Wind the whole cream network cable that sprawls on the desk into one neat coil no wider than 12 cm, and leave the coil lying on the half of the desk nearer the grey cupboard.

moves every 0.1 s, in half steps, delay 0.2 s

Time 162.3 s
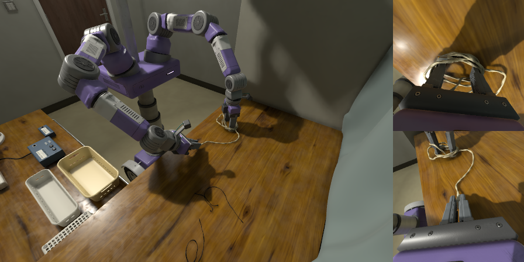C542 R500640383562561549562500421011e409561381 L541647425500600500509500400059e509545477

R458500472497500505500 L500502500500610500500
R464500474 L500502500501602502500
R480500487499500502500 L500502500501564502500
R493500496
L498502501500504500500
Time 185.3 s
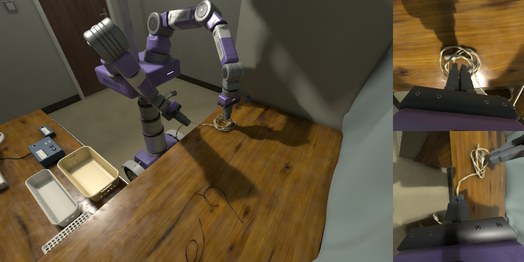C542 R491642421576563489561423479004e435539392 L537635424500600500421500438008e513537483

R506496498411430500500
R506496498417436499500
R504496501448460499500
hold
hold
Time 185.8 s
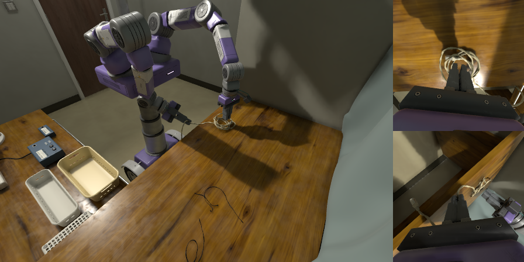C542 R492640421582556493544444571004e450536403 L537635424500600500422500438008e513537483

hold
R498502499500500500500
L498502501
R500500500 L491506504
L484512508
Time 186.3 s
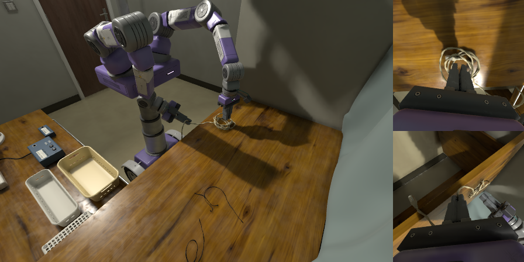C542 R492640421583556493542447573004e451536404 L537635424500600500422500438008e513537483

L486524508
L493536504
L498538501
R499502498504502501500 L500534500
R502506499522516498500e491504488 L500526500
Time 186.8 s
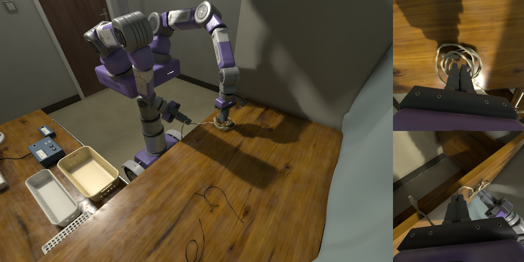C542 R492640421583556493542447573004e451536404 L534642426500600500421500438008e513538483

R504510499542530495500 L500520500
R504514501550534495500 L500510500
R504514499550532495500 L500504500500500500522
R502508499532520496500
L499500498500500500540
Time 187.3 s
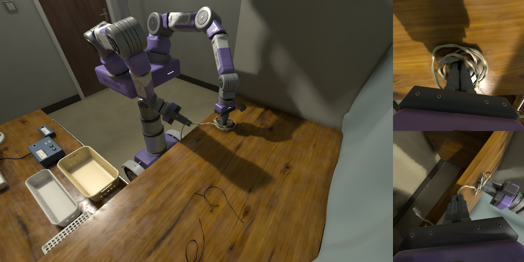C542 R493643421583556493553427543004e447539399 L534647426500600500422500438008e513543481

R501500502 L499500496500500500540
L498500494500500500540
R500500500501500502500 L498500494500500500533
L498500494
L499500496
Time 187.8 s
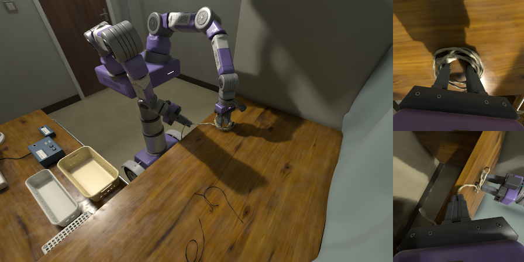C542 R493643421583556493555423533004e444541396 L534647425500600500422500438044e513543481

L499500498
hold
hold
hold
hold
hold
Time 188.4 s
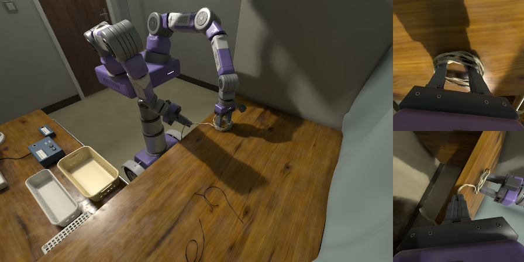C542 R493643421582556493555423533004e444541397 L533647424500600500422500438051e512544480

hold
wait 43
R502496499504502499500
R510478491530516503500
R517460485557530506500
R520452480568536507500e440438484
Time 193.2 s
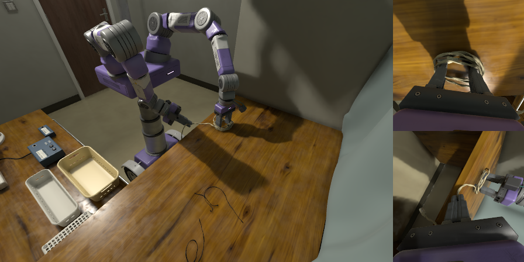C542 R493643421583556493555423532004e443541396 L533647424500600500422500438052e512544480

R522452480568538509500
R522456480567540512500
R522460480565540512500 L500500500500494500500
R522464480565542512500 L499500498500456500500
R520468480564544515500 L500500500500414500500e483488484
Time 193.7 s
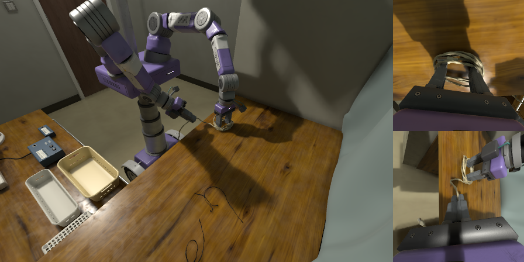C542 R498632417578563501561426473004e429526393 L533647424500600500422500438052e512544480

R520474480562546517500 L500500500500394500500
R522480480559546520500 L500500500500392500500
R522488480557546520500 L500500500500392500500
R520492482553544519500 L500500500500400500500
R512496491532528512500 L500500500502436499500
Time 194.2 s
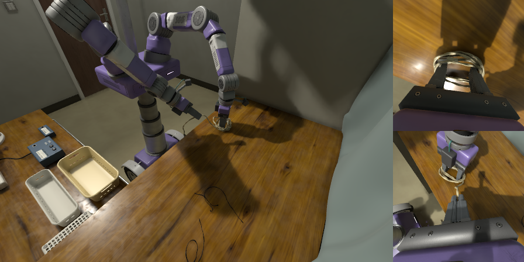C542 R504623411569571511541473413004e418523391 L533647424500600500483500401052e509541477

R503496497511510503500
hold
hold
hold
R498500501
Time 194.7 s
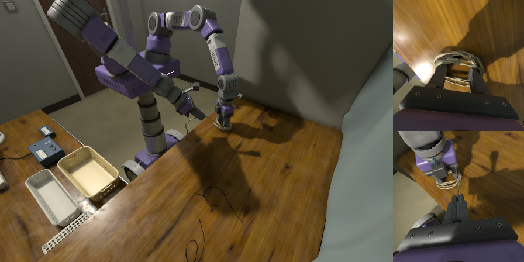C542 R507622408565574515522501402004e419523391 L533646424499600500531500405052e506540475

hold
hold
hold
hold
hold
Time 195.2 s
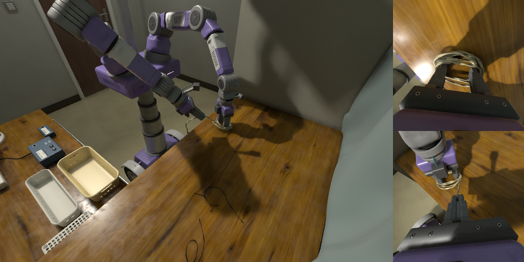C542 R507622408565574515522501402004e419523391 L533646424500600500531500405052e506540475

hold
hold
R512496499498496501500 L502504501500460500500
R527494499498494501500 L502504501500422500500
R530498505498492499500 L505502503502408499500
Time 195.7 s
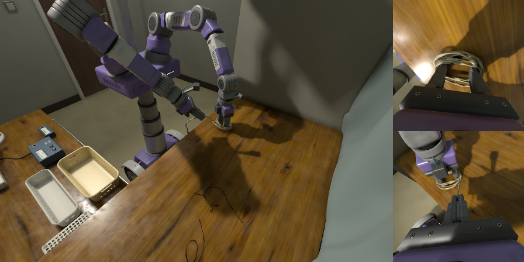C542 R507622408565574515522501402004e419523391 L533646424499600500534500406052e506540475

R526502506498490499500 L505504505504406499500
R520506505499488496500 L503504505504404499500
R512512505502486491500 L505504505502404499500
R502524506503484487500 L505504505502404501500
R493536504504484483500 L505506505502404501500
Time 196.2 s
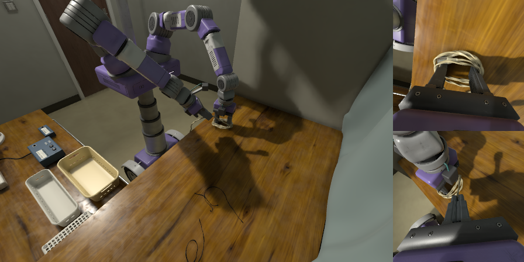C542 R516623410565573521530501405004e425526391 L533646423500600499593500464052e502538471

R489556499505486480500 L507506504502404501500
R488568493507486478500 L508506506502404501500e479508483
R500548485507488480500 L508504506502404501500
R513518480504492484500 L508502506502404499500
R522504482502496491500 L510502508502404499500
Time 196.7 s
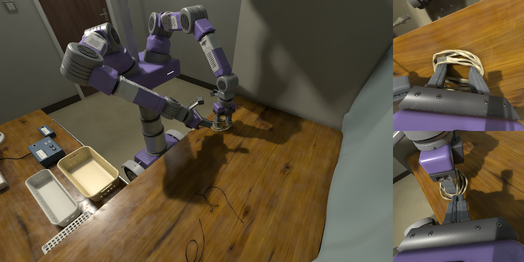C542 R516636411572560534542501409004e415553382 L532647423500600499588501548052e497538467

R522502488499496496500 L510502508500410500500
R512502491 L512502507500442500500
R498504492498498499500
hold
hold
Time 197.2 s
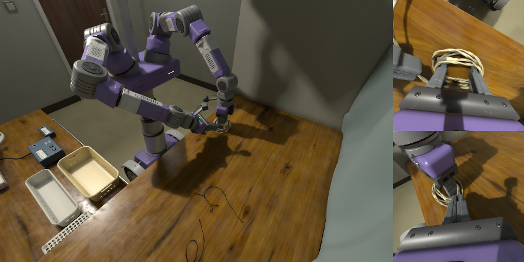C542 R523636408575554538545501411004e415565383 L532647423500600500539500592052e492539463

L510502508
hold
R491504496499500502510
R499510498498500501506
R507516502496500501500
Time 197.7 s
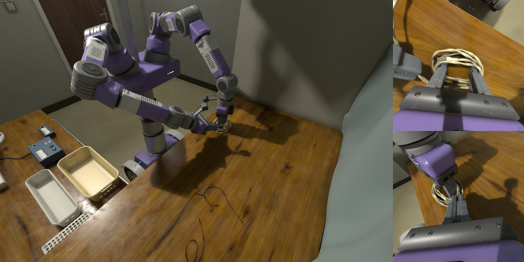C542 R523636408575554538545501411004e415566383 L532647423500600500539500592052e492539463

R505520503492502510500
R501518502492504517500
R498512499493504512500
R491512498495502505500
R475516492493504512500
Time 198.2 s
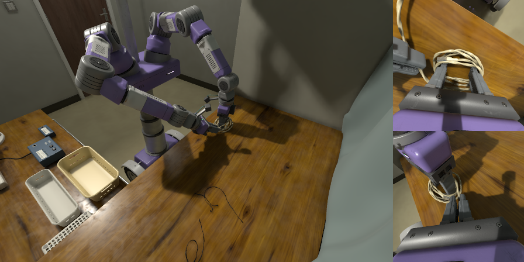C542 R524640409572561534543501410010e420562384 L534647424500600500538500593052e492539464

R458520482489506521500
R446512477492504517497
R440506474498502507509
R437502473
R440500474 L500500500
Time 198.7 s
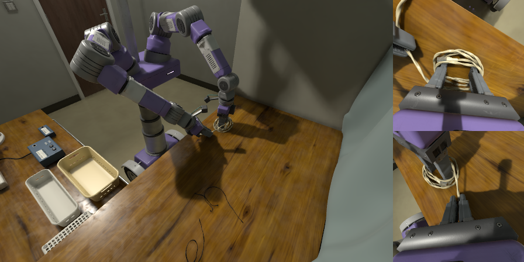C542 R516644405566570528539499408010e422552384 L533647424500600500538500593052e492539464

R442500476
R442502474 L502500501500498500500
R455502479 L502500501
R465502484e464502497
R479502489e475502498
